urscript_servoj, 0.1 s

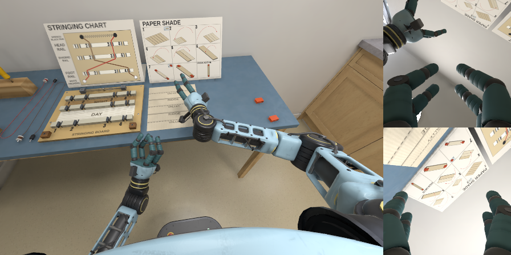R joints 47 33 -73 109 -27 -68 40, 601 -74 1010, 99 4 -14, 7 70 71, 112, tips 19 -66 131, 19 66 131, -19 66 131, -19 -66 131. L joints -24 14 -22 103 6 49 -76, 413 99 969, 77 -31 56, 52 81 -26, 25, tips 19 21 131, 19 -20 131, -19 -20 131, -19 20 131. Torso joints 716. Base. Camera 125 -10 1407, 58 -8 -81, -13 -99 0
servoj([0.8180, 0.5673, -1.2789, 1.8968, -0.4640, -1.1916, 0.6899]) # right
rq_move(0) # right
set_thumb([0.019, -0.066, 0.131]) # right
set_index([0.019, 0.066, 0.131]) # right
set_middle([-0.019, 0.066, 0.131]) # right
set_ring([-0.019, -0.066, 0.131]) # right
servoj([-0.4261, 0.2357, -0.3924, 1.7991, 0.1064, 0.8524, -1.3286]) # left
rq_move(197) # left
set_thumb([0.019, 0.021, 0.131]) # left
set_index([0.019, -0.020, 0.131]) # left
set_middle([-0.019, -0.020, 0.131]) # left
set_ring([-0.019, 0.020, 0.131]) # left
set_torso([0.716])
set_base([0.000, 0.000, 0.0000])

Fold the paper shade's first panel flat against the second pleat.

servoj([0.9721, 0.5529, -1.4028, 1.8590, -0.3154, -1.2331, 0.8375]) # right
servoj([-0.4313, 0.2223, -0.3995, 1.8086, 0.1298, 0.8450, -1.3056]) # left
rq_move(196) # left
set_thumb([0.019, 0.021, 0.132]) # left
set_index([0.019, -0.021, 0.131]) # left
set_middle([-0.019, -0.021, 0.131]) # left
set_ring([-0.019, 0.021, 0.131]) # left
